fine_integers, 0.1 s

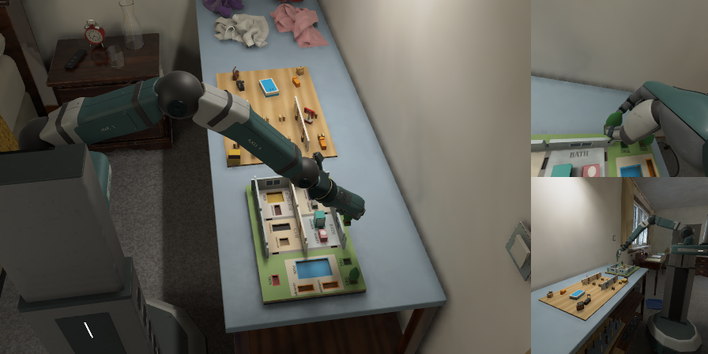R -12 -718 148, 26 -16 -95, -50 -87 0, 12, tips 16 29 125, 15 66 125, 7 45 64. Base. Camera -850 -359 1214, 68 -11 -72, -15 -99 0
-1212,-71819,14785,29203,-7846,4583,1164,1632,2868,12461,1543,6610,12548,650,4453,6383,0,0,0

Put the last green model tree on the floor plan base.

-1176,-71823,14814,29201,-7847,4571,0,1716,3574,12235,1631,5888,12388,650,4464,6388,-2908,-1,3
